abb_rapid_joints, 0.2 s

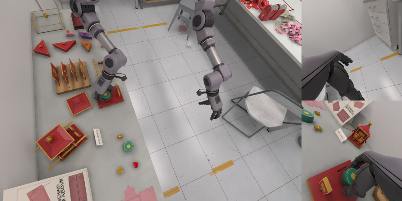R joints -39 25 110 -18 -72 96, 205 -480 838, -3 0 -100, 26 -97 -1, 50, tips 15 13 125, 23 78 126, 5 79 125, -11 41 61, -27 38 55. L joints 31 -16 45 155 41 -162, 609 -14 814, 0 0 -100, -100 0 0, 96, tips 15 12 123, 26 -105 124, 5 -106 125, -16 -106 122, -40 -102 103. Torso joints 568. Base. Camera 609 -538 1570, -29 32 -90, 58 81 10
T_ROB_R: MoveAbsJ [-38.6,25.4,110.4,-17.9,-72.3,96.2], vmax, fine, tool0;
T_ROB_R: g_MoveTo 50.2;
T_ROB_R: Set_thumb [14.5,13.0,124.5];
T_ROB_R: Set_index [23.3,77.6,125.5];
T_ROB_R: Set_middle [5.0,78.9,125.3];
T_ROB_R: Set_ring [-11.5,40.9,60.9];
T_ROB_R: Set_little [-27.3,38.4,55.3];
T_ROB_L: MoveAbsJ [30.5,-16.2,44.6,154.9,40.7,-162.3], vmax, fine, tool0;
T_ROB_L: g_MoveTo 96.0;
T_ROB_L: Set_thumb [15.0,12.0,123.1];
T_ROB_L: Set_index [25.9,-105.4,124.4];
T_ROB_L: Set_middle [5.0,-106.2,125.3];
T_ROB_L: Set_ring [-16.1,-106.3,121.7];
T_ROB_L: Set_little [-39.7,-102.0,103.2];
Set_torso [568.1];
Set_base [0.0,0.0,0.0];

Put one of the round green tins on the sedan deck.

T_ROB_R: MoveAbsJ [-39.2,26.3,112.2,-17.2,-73.6,96.4], vmax, fine, tool0;
T_ROB_R: g_MoveTo 56.9;
T_ROB_R: Set_thumb [14.5,8.5,124.6];
T_ROB_R: Set_index [23.8,83.2,125.6];
T_ROB_R: Set_middle [5.0,83.9,125.3];
T_ROB_R: Set_ring [-11.5,40.9,61.2];
T_ROB_R: Set_little [-27.3,38.4,55.4];
T_ROB_L: MoveAbsJ [30.6,-16.2,44.5,154.8,40.6,-162.2], vmax, fine, tool0;
